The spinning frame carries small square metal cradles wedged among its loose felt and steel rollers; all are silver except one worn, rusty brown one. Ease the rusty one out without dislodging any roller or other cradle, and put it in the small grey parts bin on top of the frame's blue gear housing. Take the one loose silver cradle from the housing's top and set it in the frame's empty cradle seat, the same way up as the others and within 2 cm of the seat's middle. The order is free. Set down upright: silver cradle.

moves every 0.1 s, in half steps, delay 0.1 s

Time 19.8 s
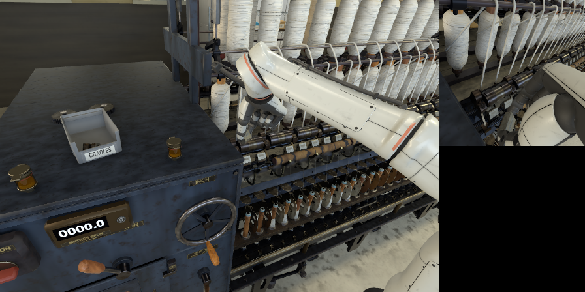C534 R528595414479596516563501578016t521540677i521592678m510564589r485560580l469560572e592558301

R572548550500528498500
R572546550500526498500
R574546553500526498500
R572546550502526499500
R572548552502528499500
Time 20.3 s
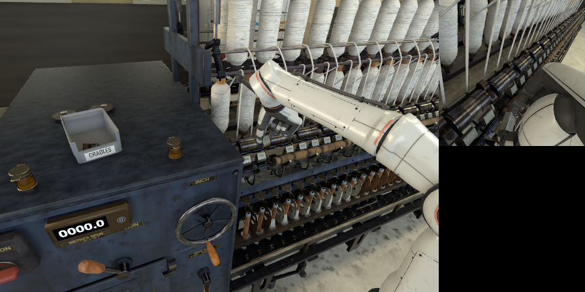C534 R548607429484597520580501560016t521540677i521592678m510564589r485560580l469560572e590559305

R568544549500526498500
R564542544500524498500
R555534538503520497500
R537524525503514497500
R520512513500508498500
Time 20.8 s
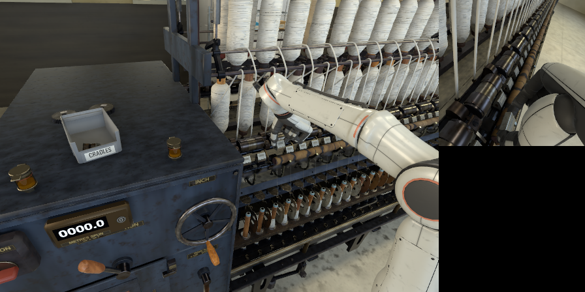C534 R566620442489597523591501541016t521540677i521592678m510564589r485560580l469560572e587560314

R507504504
hold
hold
hold
hold
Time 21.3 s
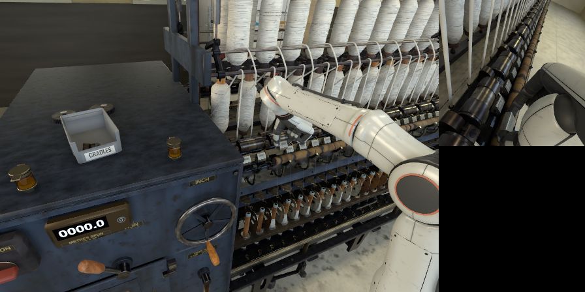C534 R569621444491597524593500537016t521540677i521592678m510564589r485560580l469560572e586560316

hold
R499498498
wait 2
R500498498
hold
R500500498
R499510506
R495524513
